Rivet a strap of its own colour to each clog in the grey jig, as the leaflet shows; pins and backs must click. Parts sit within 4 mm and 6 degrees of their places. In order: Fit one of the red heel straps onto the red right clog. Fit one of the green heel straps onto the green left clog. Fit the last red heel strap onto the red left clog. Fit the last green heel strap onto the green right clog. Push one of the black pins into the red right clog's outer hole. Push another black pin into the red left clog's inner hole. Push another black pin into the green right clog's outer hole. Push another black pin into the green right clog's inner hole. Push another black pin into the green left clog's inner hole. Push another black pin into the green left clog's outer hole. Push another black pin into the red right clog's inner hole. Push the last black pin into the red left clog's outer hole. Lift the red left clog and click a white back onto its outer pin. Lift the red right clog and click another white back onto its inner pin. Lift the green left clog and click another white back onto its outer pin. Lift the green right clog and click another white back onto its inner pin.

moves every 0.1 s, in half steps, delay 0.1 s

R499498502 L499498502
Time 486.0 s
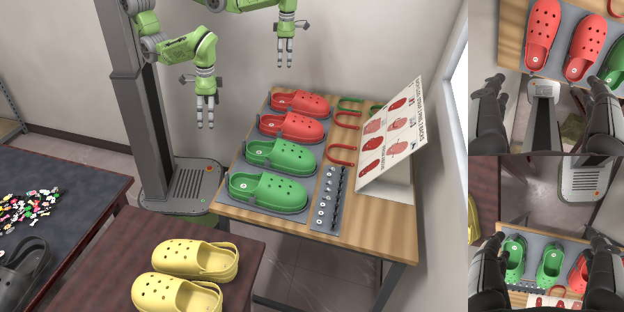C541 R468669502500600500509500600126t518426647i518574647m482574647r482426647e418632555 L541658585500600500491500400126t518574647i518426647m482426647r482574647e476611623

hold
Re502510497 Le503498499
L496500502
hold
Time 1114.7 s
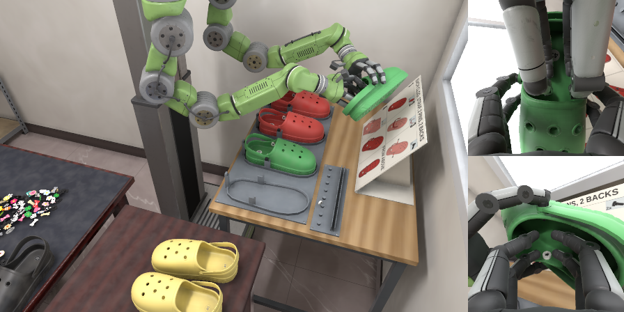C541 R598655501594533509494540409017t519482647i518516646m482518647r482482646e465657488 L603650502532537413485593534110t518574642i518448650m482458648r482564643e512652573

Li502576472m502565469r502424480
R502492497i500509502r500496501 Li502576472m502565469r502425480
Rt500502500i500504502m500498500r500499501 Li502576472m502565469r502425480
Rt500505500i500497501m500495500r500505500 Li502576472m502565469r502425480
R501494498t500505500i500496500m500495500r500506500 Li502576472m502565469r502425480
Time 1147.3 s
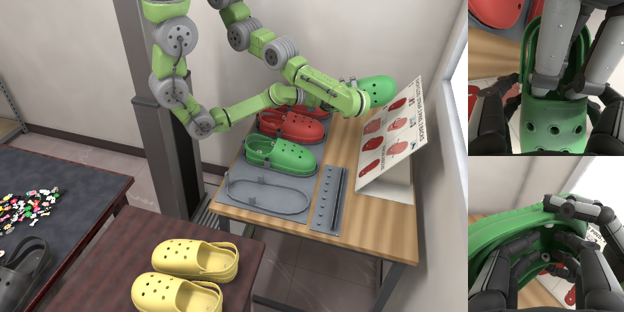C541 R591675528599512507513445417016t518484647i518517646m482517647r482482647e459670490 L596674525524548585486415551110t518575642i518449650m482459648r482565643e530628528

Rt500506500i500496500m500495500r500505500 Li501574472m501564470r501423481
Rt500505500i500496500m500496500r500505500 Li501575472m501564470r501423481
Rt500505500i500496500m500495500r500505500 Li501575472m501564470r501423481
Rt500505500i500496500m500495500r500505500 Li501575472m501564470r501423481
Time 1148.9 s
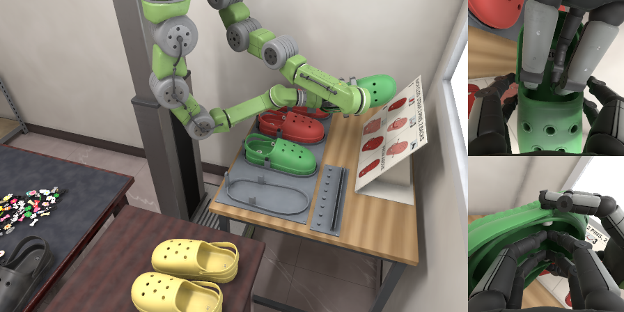C541 R591676527599511508513446417000t518496647i518508647m482504646r482495646e459670490 L595673526523549584485416553110t519569644i518443649m482453648r482560645e529628529

R495524488m500499498r500502498 L501480510t500447497m501571469r501428476e500502504
R495528488t500504498 L503478511t500442494i500577477m500570470r500426474e502500504
R496530486m500500499r500501499 L503476511t500444494i500579478e500496504
R495532485 L503476511i500581479e502496504
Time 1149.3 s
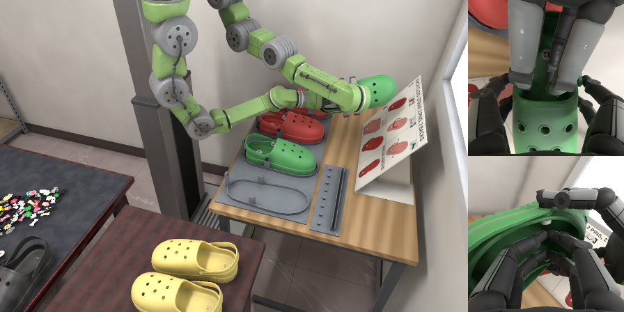C541 R591676526599511508513446417000t518496647i518508647m482506645r482495645e458671490 L595672526523549584485417553110t519561646i518436647m482445647r482552646e529628530

R493534484m500499499r500500499e495500497 L503474511i500583480m500577472r500432473e502496504
R493536484m500499499 L503474511t500451492i500585482
Rt500503498m500499499r500499499 Li500586483
Ri500496498r500499500 Lm500582474
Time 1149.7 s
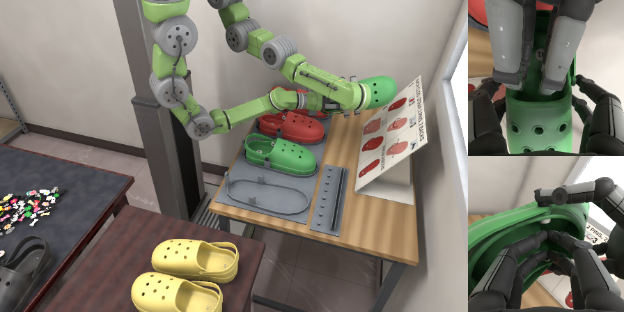C541 R592677526599510508512446417000t518496647i518508647m482507645r482495645e458670490 L595671527523549584485417553109t519552648i518427644m482437644r482543648e528628530

hold
Rm500499500 Li500589485m500583475
R491532488
Li500589485
R492526491
R492520493m500500499
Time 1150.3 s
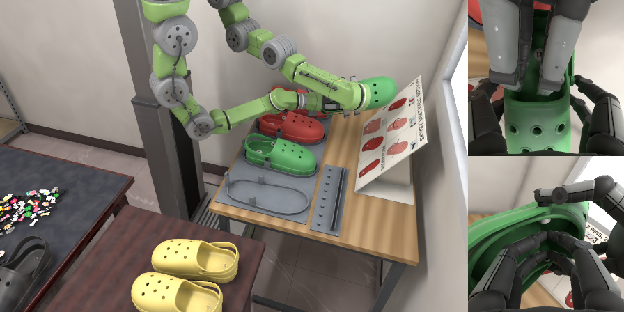C541 R591677526599510508512446417000t518496646i518508647m482507645r482494644e458671490 L595671527523549584485416553109t519551648i518426643m482435644r482542648e528628530

R494510499
R495502504
R494494506
R492486509m500497499 Lt500455491
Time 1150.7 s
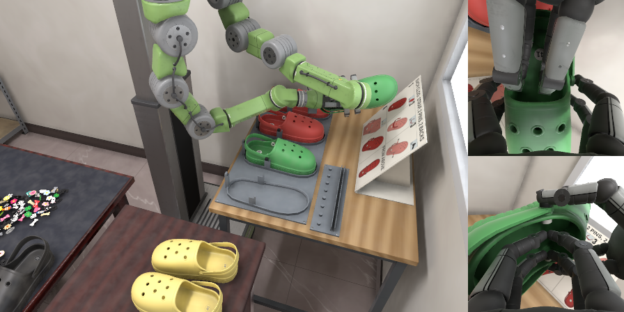C541 R592676527599511508513446417000t518496646i518508647m482509645r482494644e459670490 L595669528523548584485416552109t518552648i518426643m482436644r482542648e528628531

R488484509t500502498m500496499r500501500
R481484505m500495499r500502500 Li500587485
R472488500t500501499i500497498 Lm500581476
R461492496
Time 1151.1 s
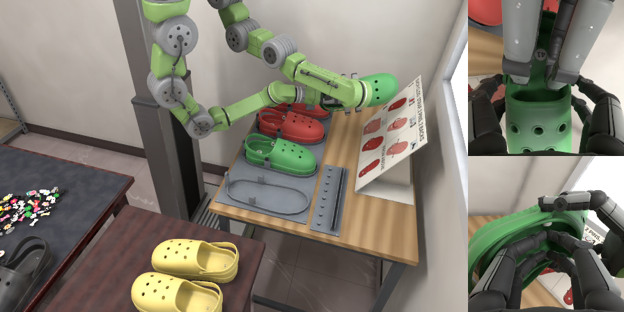C541 R589673528599513507513446417000t518495646i518508646m482507645r482494645e458669490 L596668528523548585485416552109t518552648i518427643m482436644r482543648e528628531

R447494492r500503499
R435496488t500502499m500496499
R427496483499502497500i500497499
R422498478501504498500
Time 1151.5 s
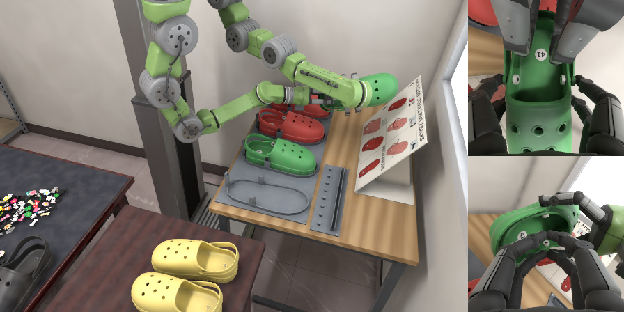C541 R577672525599513507513446417000t518495646i518508646m482507645r482494645e449670486 L596668528523548585485416552109t518552648i518427643m482437644r482543648e528628531

R424502468501508498500
R427508451505514496500
R434514430507524495500
R442518409509534492500
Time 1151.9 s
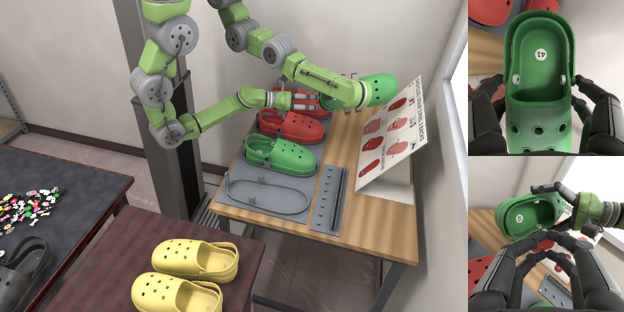C541 R561673516599511500506448415000t518495646i518508646m482507645r482494645e435669477 L596668528523548585485416552109t518552648i518427643m482437644r482543648e529628531

R450518395512540491500
R454520388514544492500 Li500586485
R459520384516546493500
R465518381516546493500
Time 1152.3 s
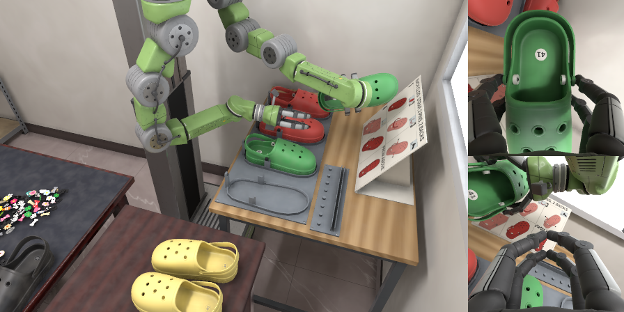C541 R551677493596508473479456413000t518495646i518508646m482507645r482494645e425667471 L596668528523548585485416552109t518552648i518427643m482437644r482543648e529628531

R472514377516548496500i500496499
R474510377518548497500
R482504374519546499500 L486508492
R488500373518542501500t500503499 L469524473496498500500
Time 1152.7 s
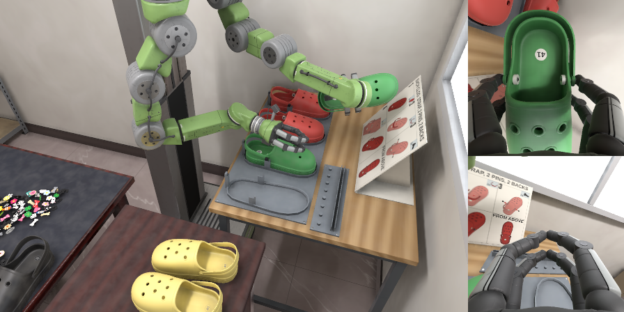C541 R545680466583510445450468420000t518495646i518508646m482507645r482494645e420667475 L596668528523548585485416552109t518552648i518427643m482437644r482543648e529628531

R492492370517538503500 L451536453492498502500
R495486368515534506500 L439540437489500507500e482490467
R497478369511528509500e530504529 L427538426485500510500e479490465
R496472371508524509500e561508535 L420532419481500512500e474486464
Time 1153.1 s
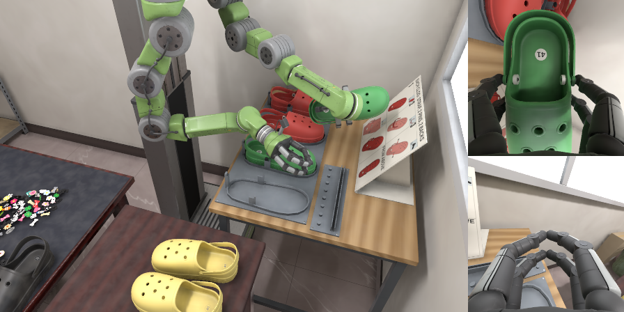C541 R543679438566520427432475431000t518495646i518508646m482507645r482494645e424668486 L585676516521554582487419557109t518552648i518427643m482437644r482543648e526626526

R492468370506518513500e565508524 L414522413477502517500e473480466
R488464373504510514500 L412514412474504522500
R481460376499504513500 L410506416472504525500
R474460377496502514500t500502499 L406504418470504529500
